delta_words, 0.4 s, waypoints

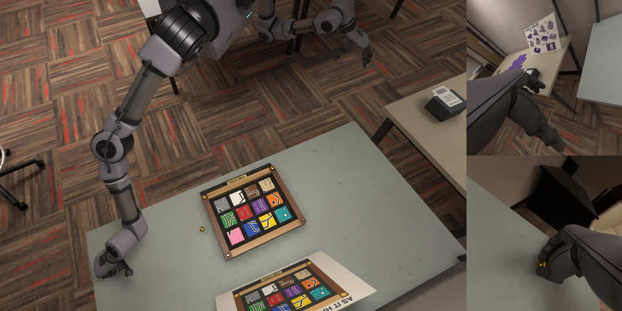R -477 1013 97, 0 100 0, -92 0 -40, 11, tips 14 34 124, 22 61 125, 5 60 125, -11 40 61, -27 37 56. L 451 754 862, 0 100 0, -94 0 34, 96, tips 15 12 123, 26 -105 124, 5 -106 125, -16 -106 122, -40 -102 103. Base. Camera 1031, -4 87 49, 100 5 0

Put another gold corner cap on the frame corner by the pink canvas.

R right 41 up 50 away 3 ccw 8 close 11t501506498i500497499m500498499r500501498l500501498 L right 0t500500500i500500500m500500500 B500500500
